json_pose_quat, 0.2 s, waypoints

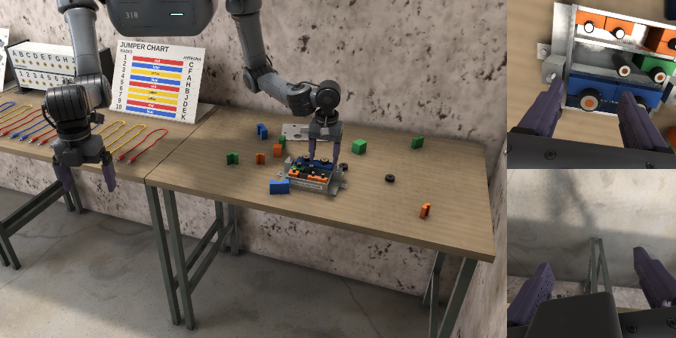R 565 -80 212, 0 0 -100, 0 -100 0, 94. L 220 502 81, 0 0 -100, -32 -95 0, 63. Base. Camera 1354 364 775, -84 -6 -55, -6 100 -3
{"right": {"position": [0.565, -0.080, 0.212], "rotation": [0.000, -1.000, 0.000, 0.000], "gripper": 0.094}, "left": {"position": [0.220, 0.502, 0.081], "rotation": [0.002, -0.987, 0.160, 0.000], "gripper": 0.063}, "base": [0.000, 0.000, 0.000]}

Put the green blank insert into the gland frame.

{"left": {"position": [0.156, 0.559, 0.081], "rotation": [0.002, -0.999, -0.041, 0.000], "gripper": 0.055}}
